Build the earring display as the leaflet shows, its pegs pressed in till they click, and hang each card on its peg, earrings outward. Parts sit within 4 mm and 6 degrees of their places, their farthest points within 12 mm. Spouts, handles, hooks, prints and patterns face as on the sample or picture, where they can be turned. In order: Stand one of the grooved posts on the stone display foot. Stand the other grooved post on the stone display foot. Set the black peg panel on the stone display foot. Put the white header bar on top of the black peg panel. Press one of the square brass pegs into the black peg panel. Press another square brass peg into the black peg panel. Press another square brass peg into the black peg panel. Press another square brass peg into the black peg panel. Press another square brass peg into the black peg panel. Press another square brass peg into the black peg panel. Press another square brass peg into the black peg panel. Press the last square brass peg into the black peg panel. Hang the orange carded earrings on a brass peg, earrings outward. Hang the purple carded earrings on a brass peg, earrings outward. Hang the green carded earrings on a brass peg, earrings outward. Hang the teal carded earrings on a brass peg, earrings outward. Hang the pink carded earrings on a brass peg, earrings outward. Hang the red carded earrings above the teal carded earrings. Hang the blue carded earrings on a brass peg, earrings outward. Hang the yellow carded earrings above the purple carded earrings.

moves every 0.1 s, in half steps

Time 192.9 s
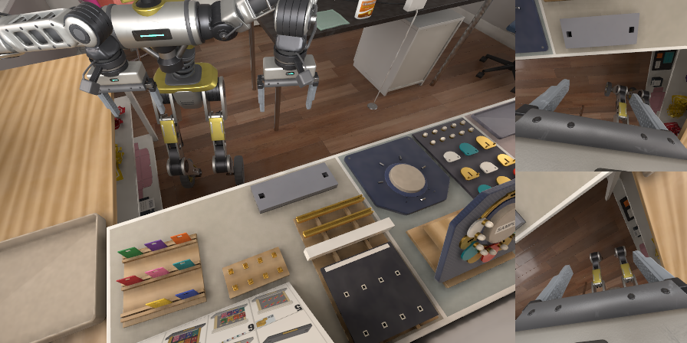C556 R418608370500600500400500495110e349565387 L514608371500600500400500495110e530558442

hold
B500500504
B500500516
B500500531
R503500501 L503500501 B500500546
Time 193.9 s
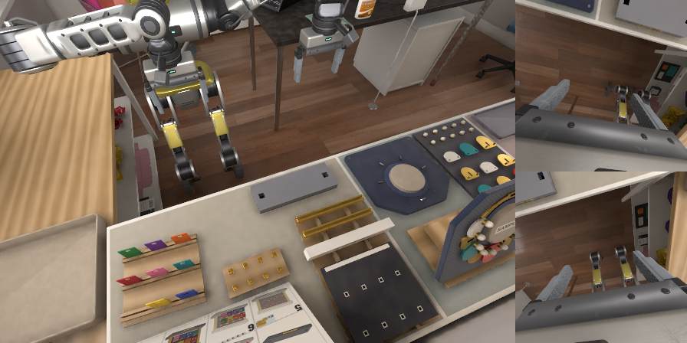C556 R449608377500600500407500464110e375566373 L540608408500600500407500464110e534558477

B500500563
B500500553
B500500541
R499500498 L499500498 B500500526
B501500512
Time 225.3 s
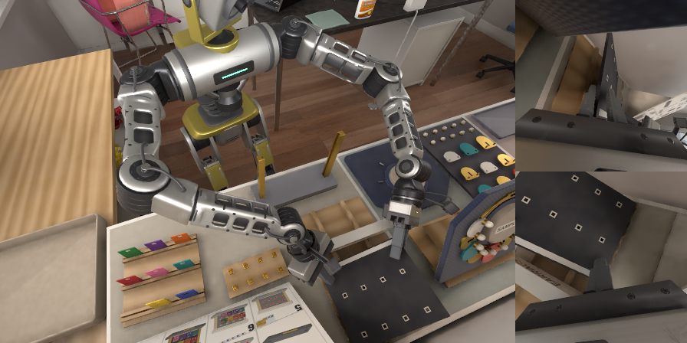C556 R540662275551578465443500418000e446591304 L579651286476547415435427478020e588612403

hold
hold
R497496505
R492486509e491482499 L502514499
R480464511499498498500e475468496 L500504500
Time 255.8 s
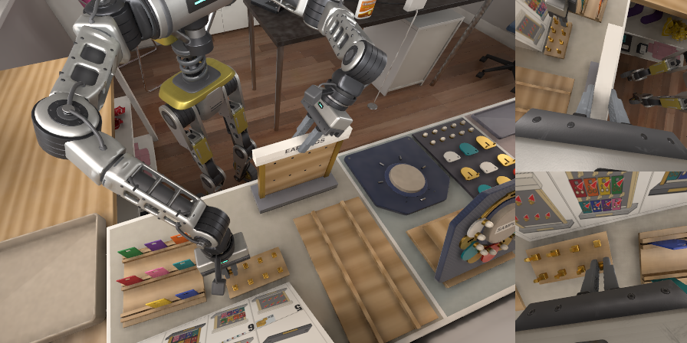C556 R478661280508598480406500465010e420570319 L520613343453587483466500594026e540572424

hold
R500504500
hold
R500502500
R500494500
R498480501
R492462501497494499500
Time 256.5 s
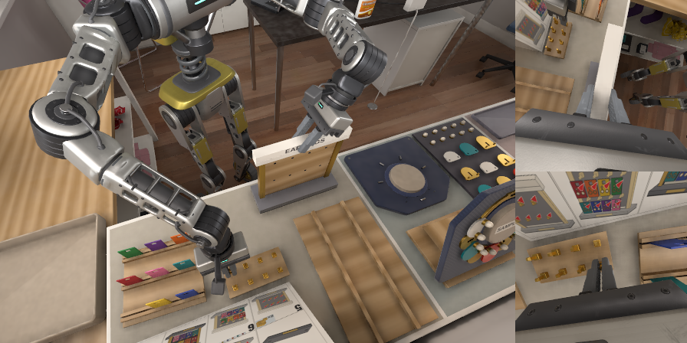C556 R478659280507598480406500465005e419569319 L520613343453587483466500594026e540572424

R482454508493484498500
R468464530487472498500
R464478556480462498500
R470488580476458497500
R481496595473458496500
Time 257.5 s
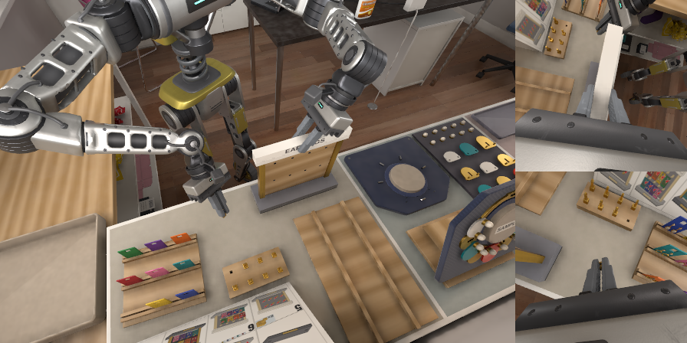C556 R472650316530584455442478421005e398569321 L520613343453587483466500594026e540572424

R552490594463464502500
R563488587461468503500
R570486582460472505500
R577482573456474506500e649542524
R582478568454476507500e648534539
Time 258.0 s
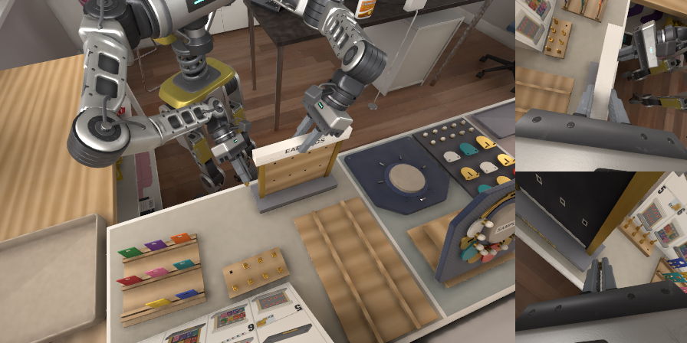C556 R490646341544563437470444423005e430580322 L520613343453587483466500594026e540572424

R588476561454478507500e640526554
R592472556452480508500e630518566
R594468549448484509500e618510575
R597464544449486511500e604500579
R599458537449490511500e592490579
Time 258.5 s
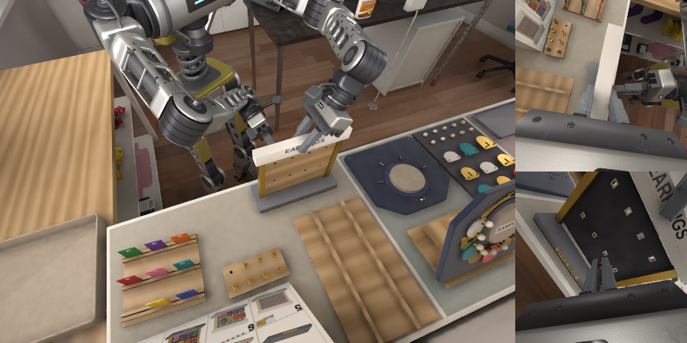C556 R515638355552535422487413453005e464584339 L520613343453587483466500594026e540572424

R597450527447492511500
R590444518447496513500
R581442509451498512500
R558450504465500508500
R534464499477500506500
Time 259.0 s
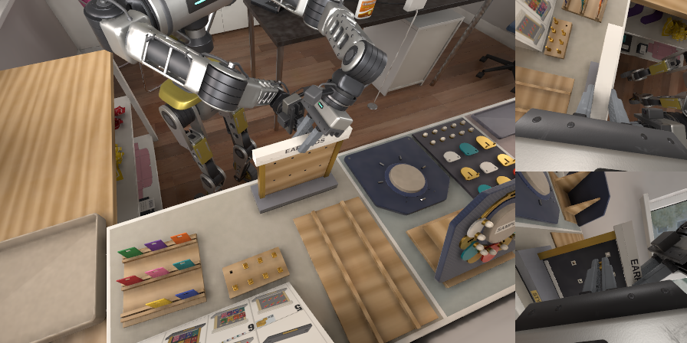C556 R537624360553504415498400495005e479579356 L520613343453587483466500594026e540572424

R514482497489500504500
hold
hold
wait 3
R501502497
hold
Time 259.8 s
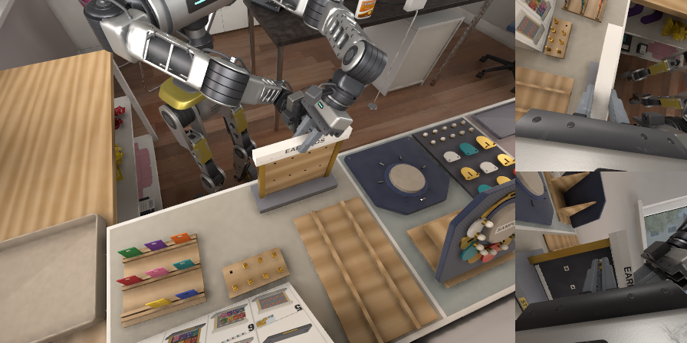C556 R539622359553500415500400500005e480577357 L520613343453587483466500594026e540572424

hold
hold
R503502491501500502500 L503508501
R507502483503498501500 L500510500
R508502480503498501500 L500514500
R507502483503500501500 L500518500
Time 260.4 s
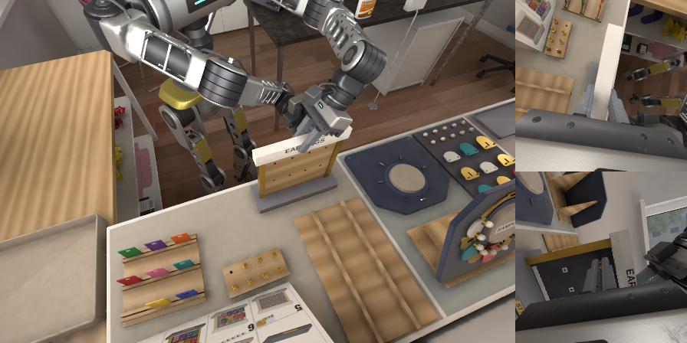C556 R540622356553502415501400498005e479577356 L520613343453587483466500594026e540573424

R505502484 L498520501500498500500
R507502483 L498520501503498501500
R507500477e498492494 L497522503504496501500
R507500470e497488492 L496522508505494503500
R508500466 L495522510507494502500
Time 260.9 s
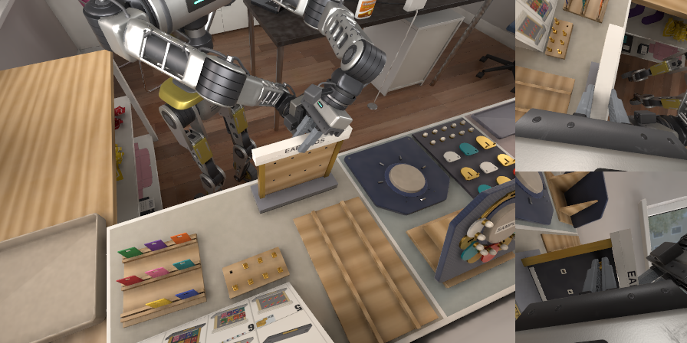C556 R540623354554503416501400498005e479576355 L520613343453587482465501594026e540573424

R509500463 L495522510507492502500
L494520508507494502500
R506500475 L496522508507496502500
R502500487 L499522503505500503500
R500502500 L500522500504502501500
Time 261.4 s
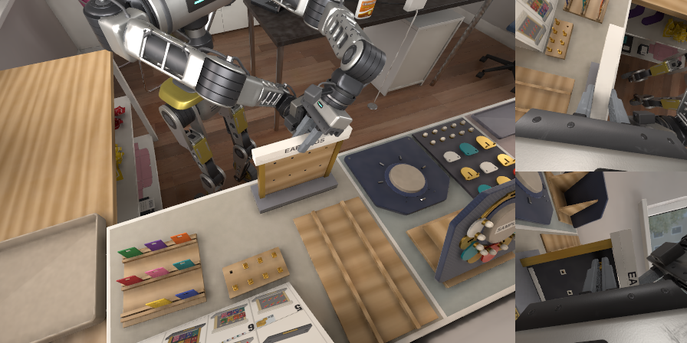C556 R541623354554503416501400498005e479575354 L520613343453586481465501594026e540573424

R499502503
L502520499502500499500
hold
hold
R500502500501500502517
hold
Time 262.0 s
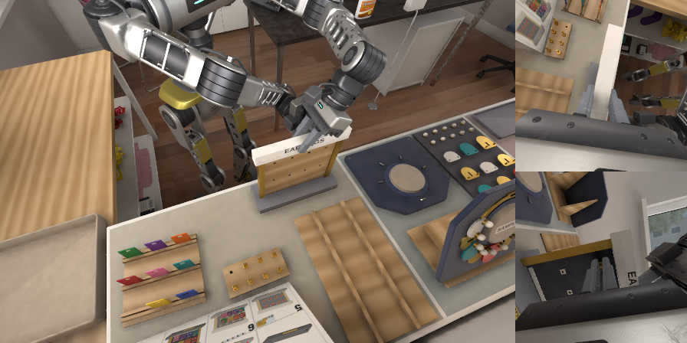C556 R540623354553503415502400498021e479576355 L520613343453586482466500594026e540573424

hold
hold
hold
R495502504
R482508510504500499500 L502518499
R463526515516502499500 L502514499
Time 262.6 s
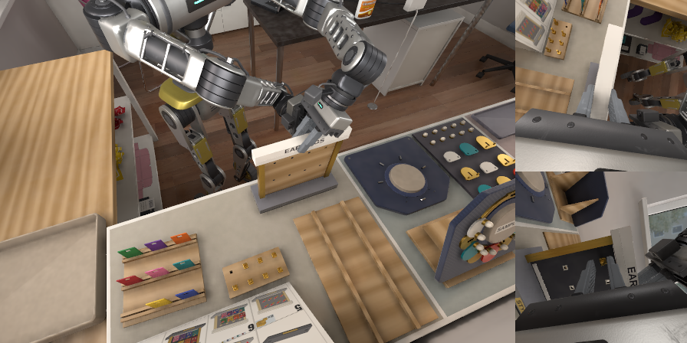C556 R538623356553503415501400497022e479576355 L520613343453586482466500594026e540573424

R443546513531504498500 L502512499
R425562504547506495500 L502510499
R411570494558510496500e444528439
R403566480562514496500e425520426 L502508499
R399556468561518494500e408512419
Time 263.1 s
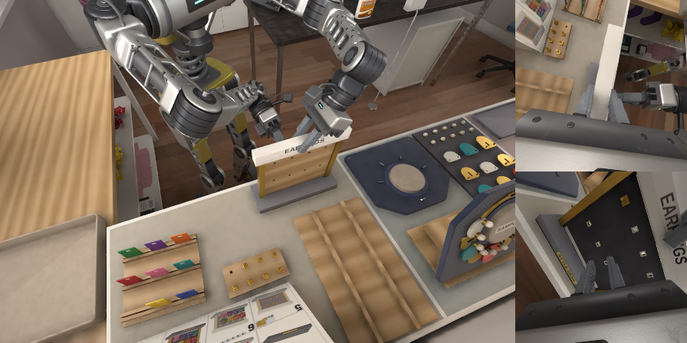C556 R515640355547542422495413450022e466583341 L520613343452586483466500594026e540573424

R399546456559522495500
R400536447556524496487
R405530437552528498500
R411526428550530498500e356474447
R420520419546534498500e358462461
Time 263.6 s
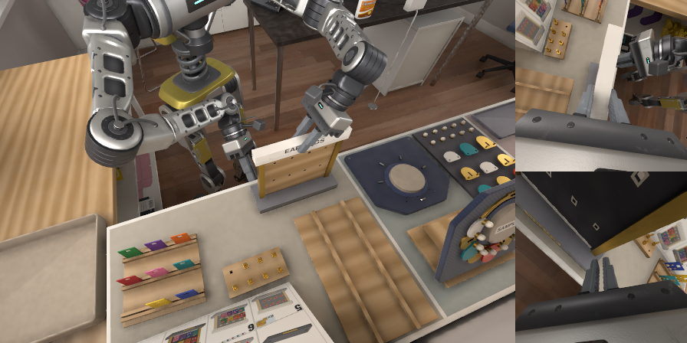C556 R489648339532575442475448419009e431581322 L520613343452586483466500594026e540573424

R430516411543536496500e364460478
R441512404539536496500e382462493
R451510398535538497500
R465508394532540496500
R476506390528540497500
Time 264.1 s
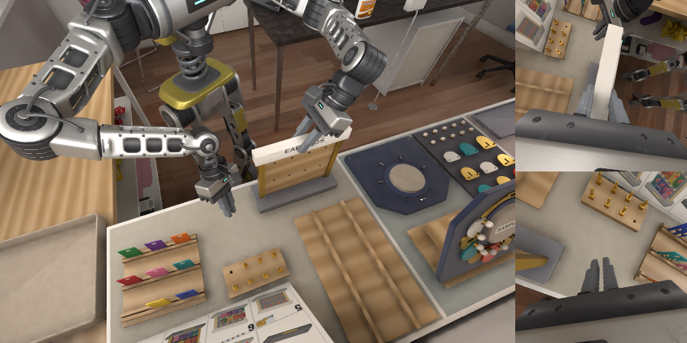C556 R476651313518590461444477421009e403572320 L520613343452586483466500594026e540573424

R486504389526540496500
R497502389524542496500
R508502390522542495500e532496494
R518502391520542496500e554500492
R524504395516544497500
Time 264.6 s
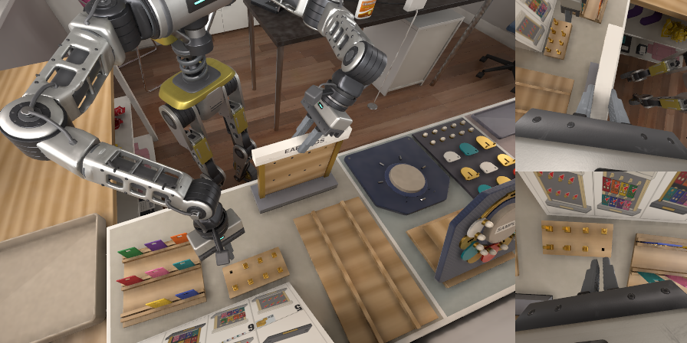C556 R477651283510596475417495445009e407571320 L520613343452586483466500594026e540573424

R527508405514542497500
R525512430511534496500
R518510458508524497500
R508508480504512499500
hold
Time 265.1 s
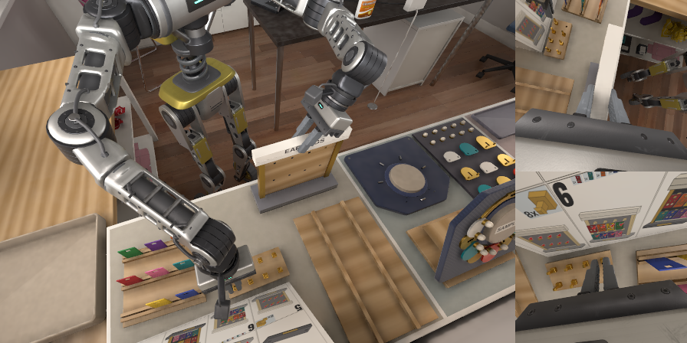C556 R482653270507598481406501465009e422575320 L520613343452586483466500594026e540573424

hold
R500500500
R500502500
R499508498
R499518498498500501500
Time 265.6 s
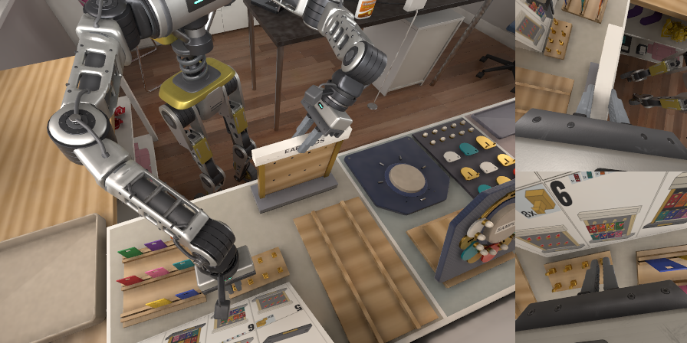C556 R482654270508598481406500465009e422576320 L520613343452586483466500594026e540573424

R499530498
R500538500
R500532500
R500522500
hold
